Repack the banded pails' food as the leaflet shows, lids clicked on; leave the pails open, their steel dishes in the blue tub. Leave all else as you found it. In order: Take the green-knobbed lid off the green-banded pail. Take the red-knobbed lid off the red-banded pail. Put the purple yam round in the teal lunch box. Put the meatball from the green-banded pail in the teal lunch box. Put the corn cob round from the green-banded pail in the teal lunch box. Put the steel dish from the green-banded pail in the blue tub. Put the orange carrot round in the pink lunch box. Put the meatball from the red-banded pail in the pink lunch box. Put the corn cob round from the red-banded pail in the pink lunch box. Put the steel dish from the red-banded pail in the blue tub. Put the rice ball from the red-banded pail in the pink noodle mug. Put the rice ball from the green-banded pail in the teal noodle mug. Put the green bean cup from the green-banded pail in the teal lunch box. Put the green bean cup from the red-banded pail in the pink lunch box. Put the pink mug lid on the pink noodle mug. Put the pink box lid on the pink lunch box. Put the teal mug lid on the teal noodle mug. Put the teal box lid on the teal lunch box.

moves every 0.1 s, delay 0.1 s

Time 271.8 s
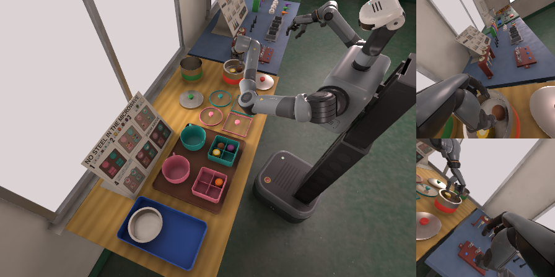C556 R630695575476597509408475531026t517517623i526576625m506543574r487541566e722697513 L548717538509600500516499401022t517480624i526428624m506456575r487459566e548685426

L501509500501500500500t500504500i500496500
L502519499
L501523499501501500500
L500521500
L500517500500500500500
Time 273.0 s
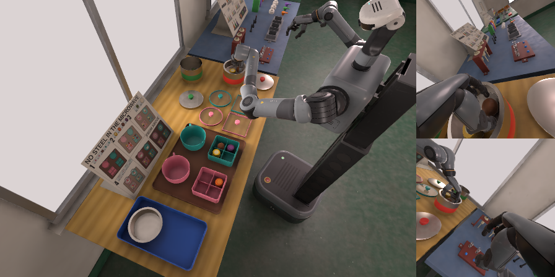C556 R630695575476597509408475531026t517517623i526576625m506543574r487541566e722697513 L549729538509600502515500401028t517484623i526424625m506456575r487459566e550691424

Lt500494500i500504500
Lt500496500i500504500
Lt500496500
Li500503500
Lt500501500i500499500
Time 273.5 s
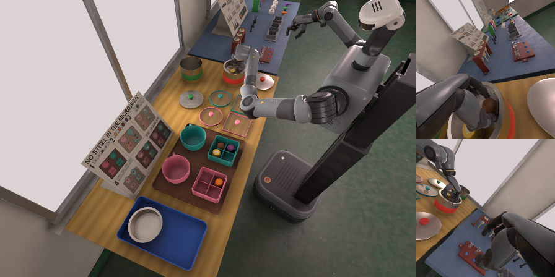C556 R630695575476597509408475531026t517517623i526576625m506543574r487541566e722697513 L549729538509600502515500401017t517477624i526429625m506456575r487459566e550691424

Lt500497499i500503499
Lt501492498i500508498m500500497r500500497
Lt501488498i499511498
Lm500500497r500500497
Lm500500497r500500497
Lt501489498i499511498m500500497
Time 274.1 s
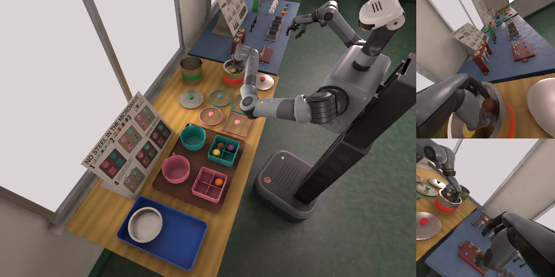C556 R630695575476597509408475531026t517517623i526576625m506543574r487541566e722697513 L549729538509600502515501401014t516474623i525432624m506456572r487459563e550691424

Lm500500497r500500497
Lt502489497i499511497m500500497r500500497
L500493499
L500482499m500500497r500499497
L499468498
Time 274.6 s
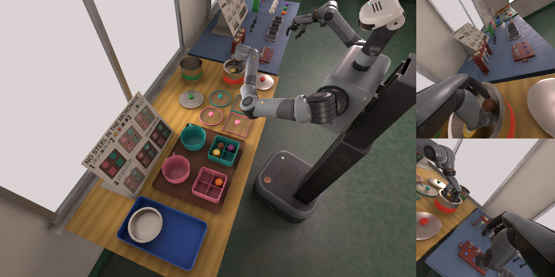C556 R630695575476597509408475531026t517517623i526576625m506543574r487541566e722697513 L549728538509600502515500401013t515474623i525432625m506456567r487459559e550690424

L498458494m500500497e489483499
L495461482499499500500m500499498r500499499
L490472466499498500500
L487486454499497499500
L484495449499497499500
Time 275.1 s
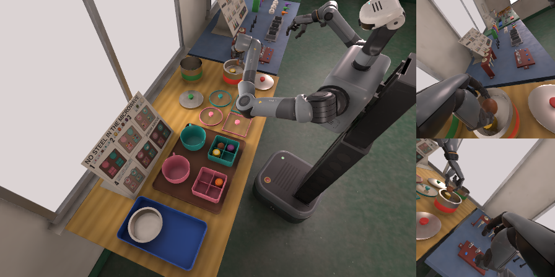C556 R630695575476597509408475531026t517517623i526576625m506543574r487541566e722697513 L547711533508600502516500401014t516474623i525432625m506455564r487458557e544685418

L484500448499497499500
L485501448499497499500
L485501448499497499500t504488498
L485501448498497499500
L485501447498497499500
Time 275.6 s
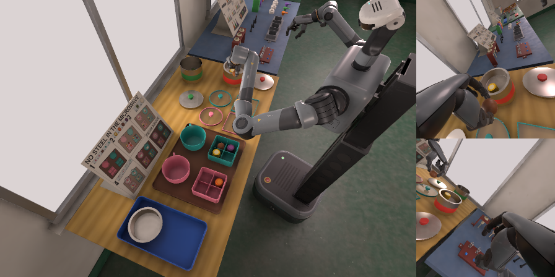C556 R630695575476597509408475531026t517517623i526576625m506543574r487541566e722697513 L539709502509600502523500403014t516474623i525432625m506455564r486458556e540690392

L484501447499497500500e504495448
L484501448499497500500e507492448
L485501448498497499500e510489450
L485501448498497499500
L485501448499496499500
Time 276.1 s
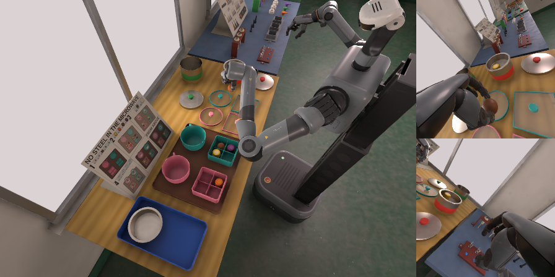C556 R630695575476597509408475531026t517517623i526576625m506543574r487541566e722697513 L530709473509600501529498404014t517474624i525432625m506455564r486458556e543687364

L484500448499496499500
L484500447499497499500
L485501447499497500500
L484501447498497500500e530495466
L484501448498497499500
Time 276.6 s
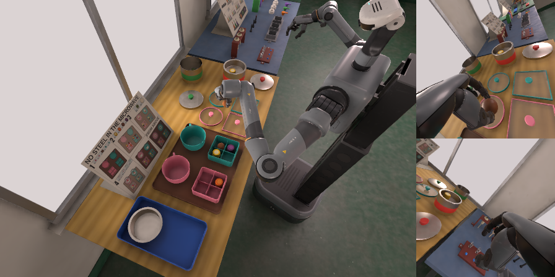C556 R630695575476597509408475531026t517517623i526576625m506543574r487541566e722697513 L522709445509600501535497406014t517474624i525432625m506455564r486458556e556679339

L484501448499497499500
L485501447499497499500t501489497i499511497
L485501446498496499500
L484501447498496500500
L484501447499497500500
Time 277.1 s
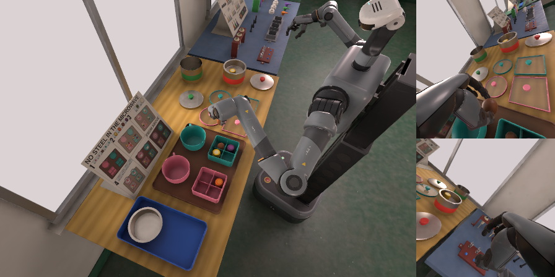C556 R630695575476597509408475531026t517517623i526576625m506543574r487541566e722697513 L514709416510599500540496409014t516474623i525432625m506455564r486458556e573682327

L484501447499497499500
L484502447498497499500
L484502446498496499500
L485501446499496499500
L485504448499497500500
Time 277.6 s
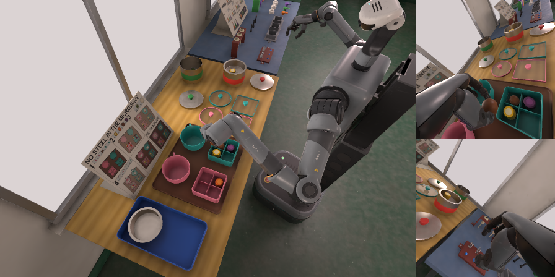C556 R630695575476597509408475531026t517517623i526576625m506543574r487541566e722697513 L506709387511599499546494411014t516474623i525432625m506455564r486458556e583685323

L485510449499497500500
L488518457499497499500
L492528470
L495532483499499500500e506504500
L497528493
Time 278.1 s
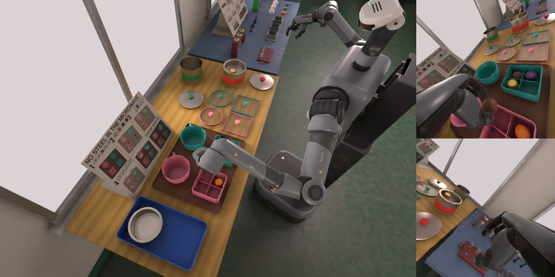C556 R630695575476597509408475531026t517517623i526576625m506543574r487541566e722697513 L499717363512599499550493414014t516474623i525432625m506455564r486458556e587687323

L499519498
L500510500
L501504500t503489498
L500501500
L500500500
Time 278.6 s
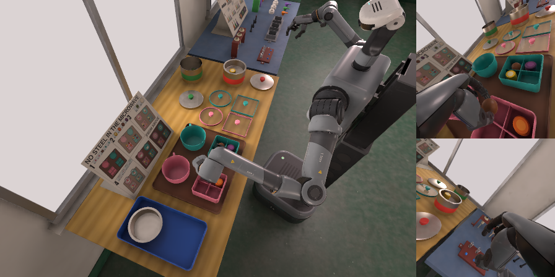C556 R630695575476597509408475531026t517517623i526576625m506543574r487541566e722697513 L499726361512599498551493414014t516474623i525432625m506455564r486458556e588689323

hold
hold
L500509500
L499519500499499500500
L499523500
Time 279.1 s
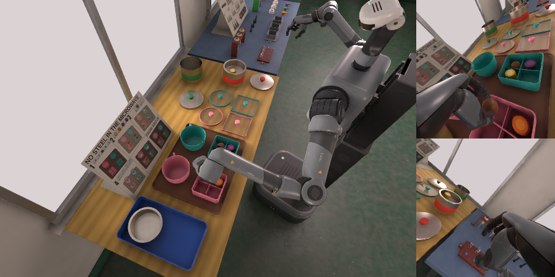C556 R630695575476597509408475531026t517517623i526576625m506543574r487541566e722697513 L499729361512599498551492414014t516474624i525432625m506455564r486458556e589689324

L500523500
L500521500
L500518500
L500514500
L501511500
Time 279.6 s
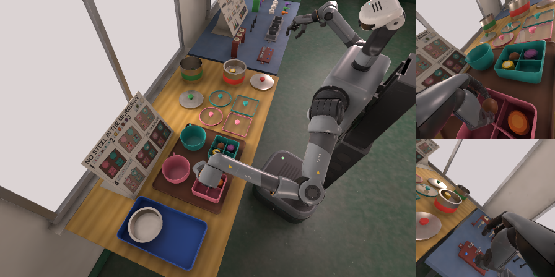C556 R630695575476597509408475531026t517517623i526576625m506543574r487541566e722697513 L498740361512599498551492415014t516474624i525432625m506455564r486458556e589693325

L500506500
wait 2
Lt502491498i499508498
Lt501497499i500503499
Lt500501500i500499500
Lt500501500i500499500
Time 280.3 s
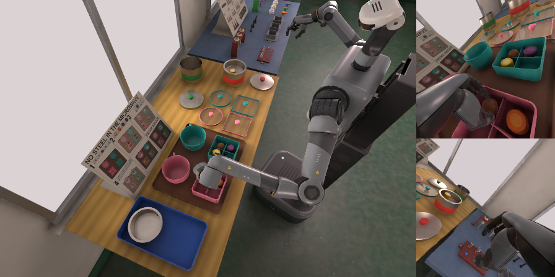C556 R630695575476597509408475531026t517517623i526576625m506543574r487541566e722697513 L498742361512599498551492415015t517474624i525432625m506455564r486458556e590694326

Lt500502500i500498500
Li500499500
Lt500503500m500501504r500501504
L500499500t500502500m500500506r500502506
Lt500501500m500500506r500502507
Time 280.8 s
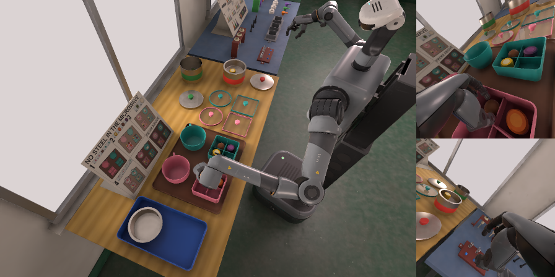C556 R630695575476597509408475531026t517517623i526576625m506543574r487541566e722697513 L498742361512599498551492415018t517477624i526430625m506455564r487458557e590694326

Lm500500506r500501506
L500497500m500501505r500500504
L500487500m500501504
L501476500r500500501
L501463501r500500501
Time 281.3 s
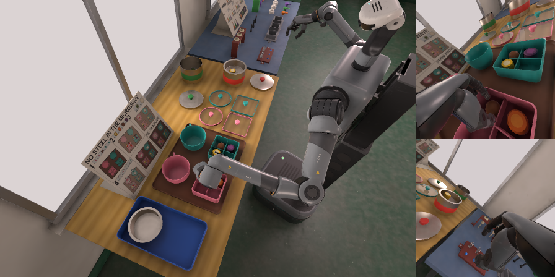C556 R630695575476597509408475531026t517517623i526576625m506543574r487541566e722697513 L498740361512599498551492415019t517478624i526430625m506456574r487460566e589693325

L501454504
L503452514499499501500
L506455525499498501500e497488495
L509466537499497501500e496490496
L511478546499496502500
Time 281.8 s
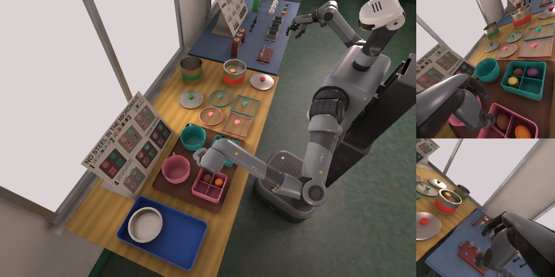C556 R630695575476597509408475531026t517517623i526576625m506543574r487541566e722697513 L500716367510599497553492415019t517478624i526430625m506456574r487460567e588687323

L512488550499495502500
L513495552499495503500
L513499553498496503500
L513500553499496503500
L513500553499496503500
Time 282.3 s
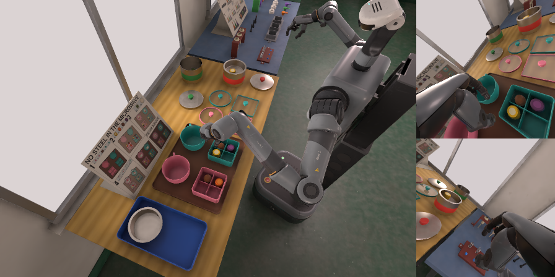C556 R630695575476597509408475531026t517517623i526576625m506543574r487541566e722697513 L506710395506600494560491421019t517478624i526430625m506456574r487460567e583684323

L513500554499495503500
L512500554499495503500
L513500554499496502500
L513499554499496502500
L513499553499495503500
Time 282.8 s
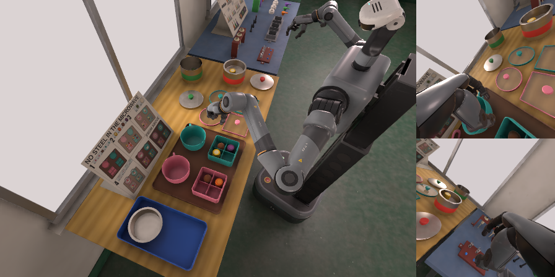C556 R630695575476597509408475531026t517517623i526576625m506543574r487541566e722697513 L513710424502600491567492426019t517478624i526430625m506456574r487460567e565677330

L512500552499495503500
L512500553499496503500
L512500554499496503500
L513500554499496503500
L514499554499496503500
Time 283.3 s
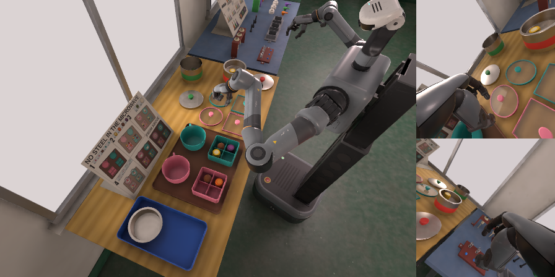C556 R630695575476597509408475531026t517517623i526576625m506543574r487541566e722697513 L520710453497599487574493433019t517478624i526430625m506456574r487460567e545678354

L514499554499496503500
L514500554499495503500
L514500553499495503500
L514500553499496503500
L513500553499496503500
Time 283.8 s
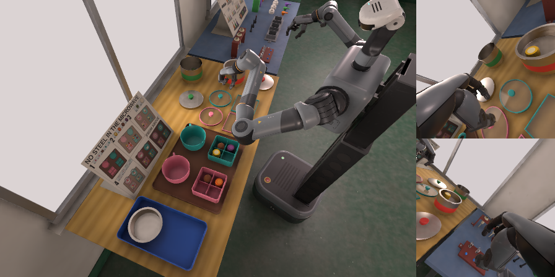C556 R630695575476597509408475531026t517517623i526576625m506543574r487541566e722697513 L527710483493598484580496440019t517478624i526430625m506456574r487460567e538686389

L513499552499496503500
L513499552499496503500
L513500553499496503500e517486555
L513501552499496502500e521483553
L512502547499496502500
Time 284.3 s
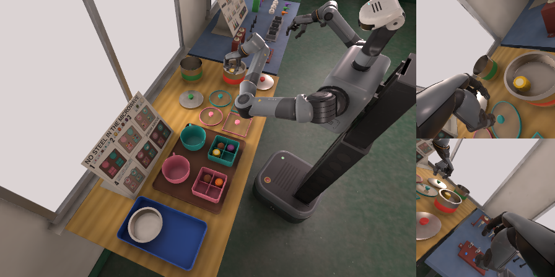C556 R630695575476597509408475531026t517517623i526576625m506543574r487541566e722697513 L534710512489597479585498447019t517478624i526430625m506456574r487460567e544681422

L510504540500496502500
L506511527
L502517514501499501500
L499515505
L499508501
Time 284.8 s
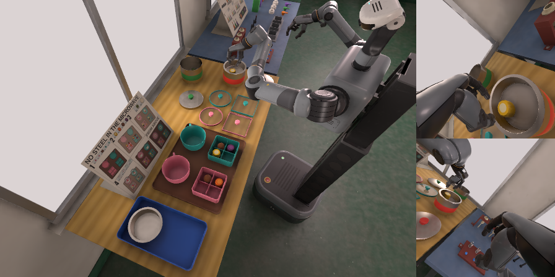C556 R630695575476597509408475531026t517517623i526576625m506543574r487541566e722697513 L538715531487596477588500452019t517478624i526430625m506456574r487460567e555677440

hold
L500501499
hold
hold
L498506499503501498500t500503500i500497500
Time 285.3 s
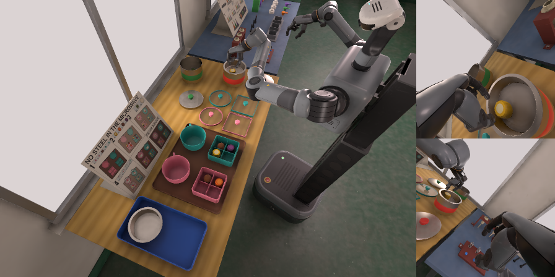C556 R630695575476597509408475531026t517517623i526576625m506543574r487541566e722697513 L538717531487597477588501453019t517478624i526430625m506456574r487460567e556678440

L498513498506501496500t500509500i501491500
L498519497505500496500
L499522498503500497500
L499520500
L500515500
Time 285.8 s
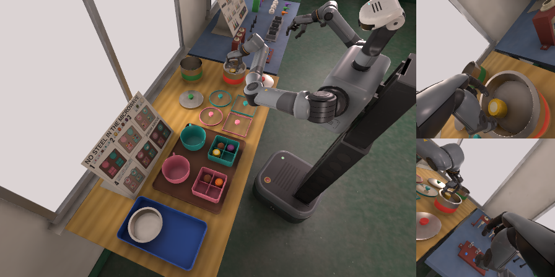C556 R630695575476597509408475531026t517517623i526576625m506543574r487541566e722697513 L538724531492598484588499452031t516486624i526421625m506456574r487460567e554683436

L501507500
L500502500
hold
hold
Lt501496500i500502500
Lt500494500i499505500
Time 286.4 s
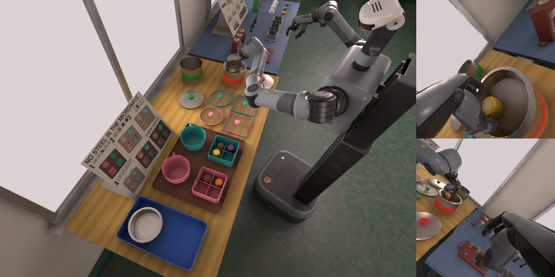C556 R630695575476597509408475531026t517517623i526576625m506543574r487541566e722697513 L538728531492598484588499452032t516487624i526421625m506456574r487460567e555684436

hold
Lt500496500i500504500
Lt500496500i499504500
Li499504500
Lt500499500i500502500
Lt501494499i500506499m500500499r500500498
Lt501490498i499510498m500500497r500500497
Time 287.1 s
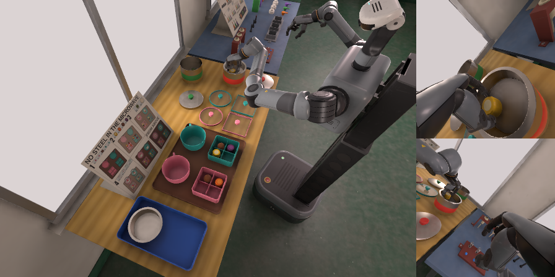C556 R630695575476597509408475531026t517517623i526576625m506543574r487541566e722697513 L538728531492598484588499452023t516481624i526427625m506456574r487460567e555684436

Lt501489498
Lt501488498i499512498m500500497r500500497
Lm500500497r500500497
Lm500500497
Li499512497m500500497r500500497
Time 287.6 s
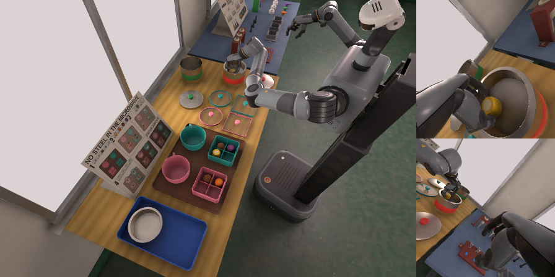C556 R630695575476597509408475531026t517517623i526576625m506543574r487541566e722697513 L538728531492598484588499452021t516480623i526427625m506456570r487460562e555684436

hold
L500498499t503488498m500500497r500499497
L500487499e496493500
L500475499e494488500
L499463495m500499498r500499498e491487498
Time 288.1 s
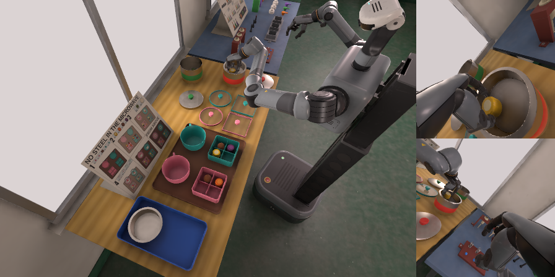C556 R630695575476597509408475531026t517517623i526576625m506543574r487541566e722697513 L538726531492598484588499452021t516480623i526428625m506456566r487459558e554683436

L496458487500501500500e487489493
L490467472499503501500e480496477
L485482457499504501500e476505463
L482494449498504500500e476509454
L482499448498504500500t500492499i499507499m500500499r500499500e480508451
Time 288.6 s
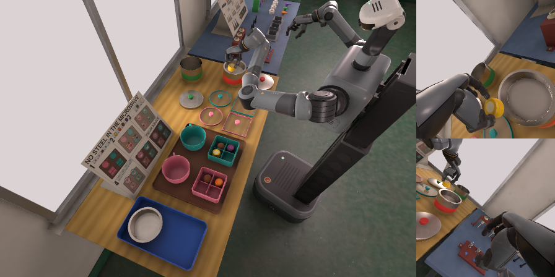C556 R630695575476597509408475531026t517517623i526576625m506543574r487541566e722697513 L534709519490598484586500448012t517474623i525435623m506455564r487458556e545680426

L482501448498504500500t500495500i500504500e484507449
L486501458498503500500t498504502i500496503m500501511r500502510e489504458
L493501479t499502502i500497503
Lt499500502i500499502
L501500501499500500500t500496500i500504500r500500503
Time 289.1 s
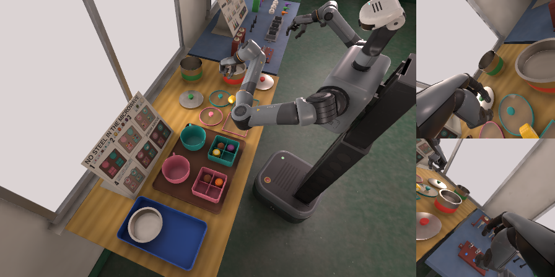C556 R630695574476597509408475531026t517517623i526576625m506543574r487541566e722697513 L526709496489598483582500443006t517469623i525437625m506457572r487460564e538683403

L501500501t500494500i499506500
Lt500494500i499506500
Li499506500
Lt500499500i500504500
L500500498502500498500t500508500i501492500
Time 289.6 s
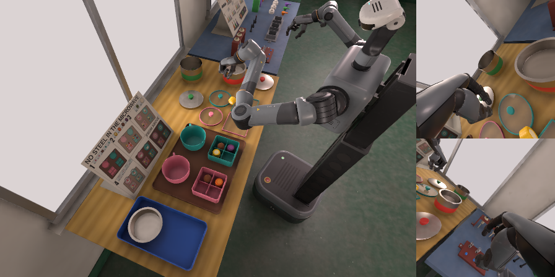C556 R630695575476597509408475531026t517517623i526576625m506543574r487541566e722697513 L526709497489598483582499443000t517463624i524444625m506456575r487460567e538683404

L500501496506500496500t500514500i501485500
L500503492510500494500t500518500i502481500
L500503489512500491500t500519500i502481500
L500504488513501490500t500514500i501486500
L500504489514501490500
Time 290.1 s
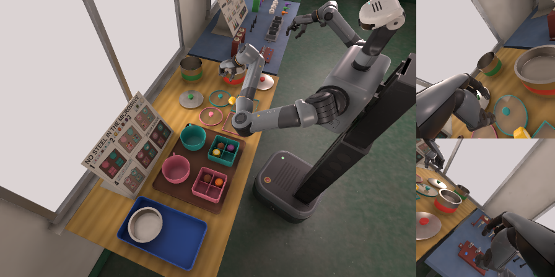C556 R630695575476597509408475531026t517517623i526576625m506543574r487541566e722697513 L527710494498600496582499443022t517480624i526427625m506456575r487460567e539687395

L500504489515500490500
L500505488515500489500
L500506488515501489500
L500506488515501489500
L500507488515500490500e515510468
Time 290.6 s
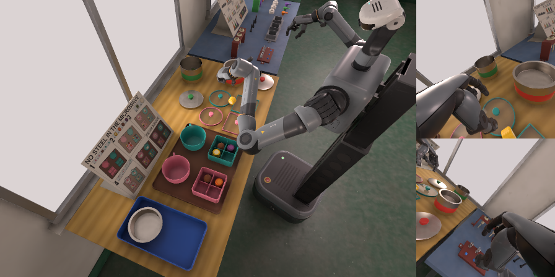C556 R630695575476597509408475531026t517517623i526576625m506543574r487541566e722697513 L528712489518596523581499442034t517488624i527419625m506456575r487460567e544695377

L500508489515500490500
L500509488514500489500
L501509488515501489500
L501511489515501490500
L500512489515500490500
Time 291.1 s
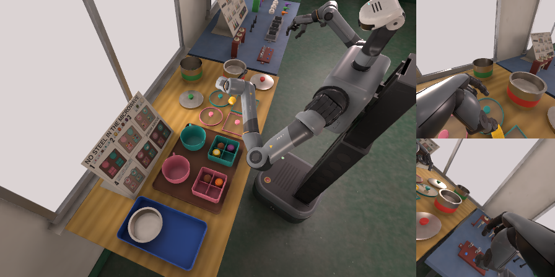C556 R630695575476597509408475531026t517517623i526576625m506543574r487541566e722697513 L529716483536580548581499441034t517488624i527419625m506456575r487460567e554701361

L500514489515500489500
L500517489514500489500
L501521490513500490500
L501526492512500492500
L500526494508500495500
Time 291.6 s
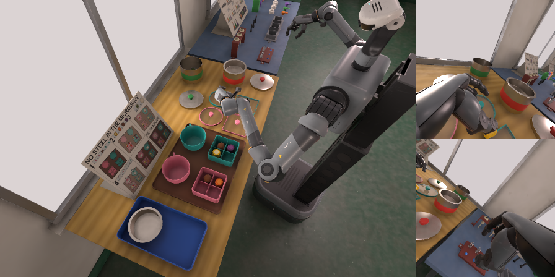C556 R630695575476597509408475531026t517517623i526576625m506543574r487541566e722697513 L530724478550555567580500441034t517488624i527419625m506456575r487460567e565705351

L500524497504500497500
L500518499
L500510500
L500504500
hold
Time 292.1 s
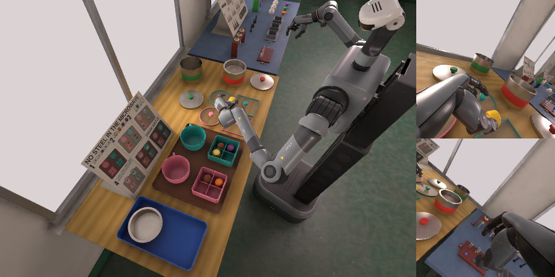C556 R630695575476597509408475531026t517517623i526576625m506543574r487541566e722697513 L530734477553546571580500441034t517488624i527419625m506456575r487460567e568706350

hold
hold
L503507504500499500500
L506514507500498500500
L508517508500497500500
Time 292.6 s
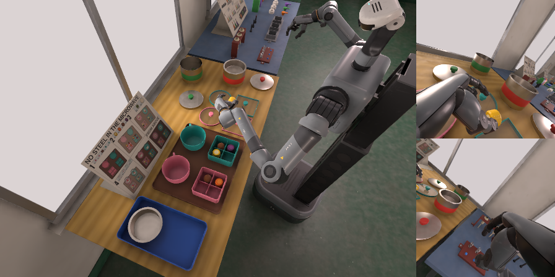C556 R630695575476597509408475531026t517517623i526576625m506543574r487541566e722697513 L530736477552547571581500441034t517488624i527419625m506456575r487460567e568707350

L507517508499496500500
L507518508499496500500
L507517508500497500500
L506514506500497500500
L505511505
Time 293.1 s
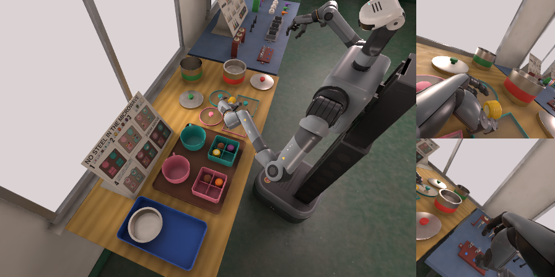C556 R630695575476597509408475531026t517517623i526576625m506543574r487541566e722697513 L534745482548547574584500446034t517488624i527419625m506456575r487460567e575715356

L503506503
hold
hold
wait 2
Lt500495500i499505500
hold
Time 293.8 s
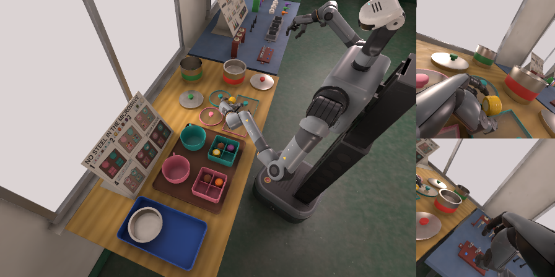C556 R630695575476597509408475531026t517517623i526576625m506543574r487541566e722697513 L535748484547547575585500447034t517488624i527419625m506456575r487460567e578717357

Lt500495500
Lt500496500i499506500
Lt500496500i499507500
Lt500496500i499507500
Lt500498499i500504499
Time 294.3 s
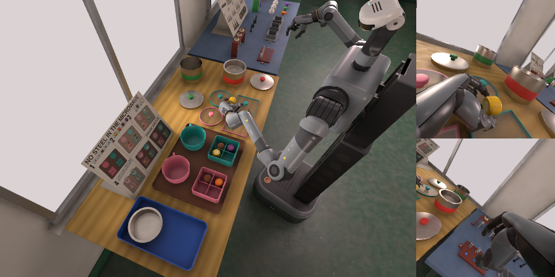C556 R630695575476597509408475531026t517517623i526576625m506543574r487541566e722697513 L535748484547547575585500447025t517482624i526426626m506456575r487460567e578717357

Lt501493499i500507498m500500499r500500499
Lt501489498i499511497m500500497r500500497
Lt501487498i499512497
Lt501487498i499513497m500500497r500500497
Lt502487498m500500497r500500497
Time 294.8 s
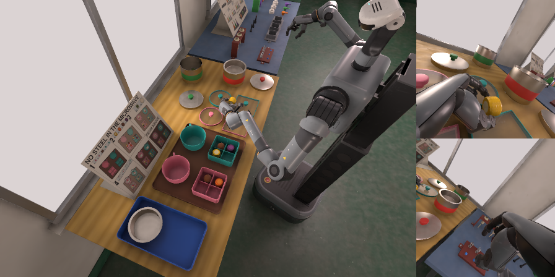C556 R630695575476597509408475531026t517517623i526576625m506543574r487541566e722697513 L535748484547547575585500447023t516481624i526428625m506456572r487460564e578717357

Lm500500497r500500497
Lm500500497r500500497
hold
L500493500m500500497r500499497
L500481500
